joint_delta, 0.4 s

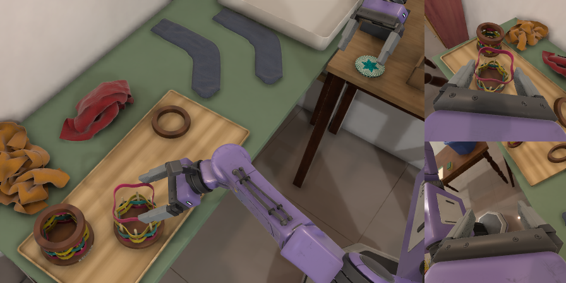R joints 145 81 75 110 115 102 -50, 384 -236 1091, 12 75 -65, 90 -36 -25, 94. L joints 136 25 39 88 52 69 76, 701 263 949, 74 41 -54, 48 -87 0, 85. Torso joints 560. Camera 419 622 1796, 21 -54 -82, -91 -41 4

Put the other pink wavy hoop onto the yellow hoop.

L478491478515474480559494
